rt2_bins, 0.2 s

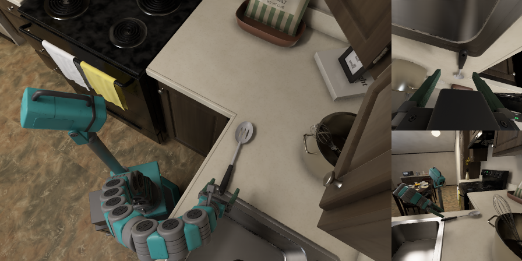R 391 -153 987, 55 52 -65, -77 62 -15, 79. Camera 240 -348 1961, 10 40 -91, 97 -24 0

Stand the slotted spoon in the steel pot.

0 130 133 118 130 137 131 101
